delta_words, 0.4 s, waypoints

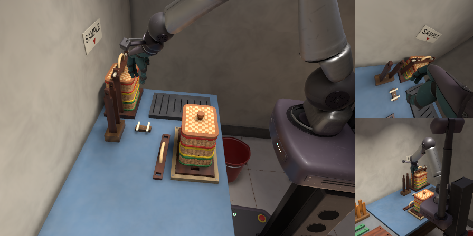R -112 425 736, 0 100 0, -62 0 78, 37, tips 15 21 124, 23 73 126, 6 73 126, -10 40 66, -21 39 59. Base. Camera 717, 4 63 77, 100 -6 0

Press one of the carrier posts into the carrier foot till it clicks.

R left 101 away 36 cw 31 open 1t500500500i500501500m500500500r500500500l500500500
